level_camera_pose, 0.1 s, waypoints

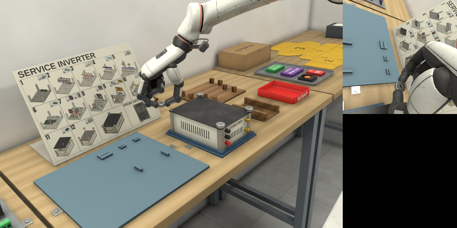R -62 413 951, -1 100 1, -99 -1 -15, 8, tips 25 45 154, 25 85 156, 9 64 89, -15 61 79, -31 60 72. Base. Camera 512, -3 42 91, 100 7 0
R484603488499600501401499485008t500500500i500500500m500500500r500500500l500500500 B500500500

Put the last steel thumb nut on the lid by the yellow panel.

R489603490500600500403500475000t500506498i501494498r500501500l501499501
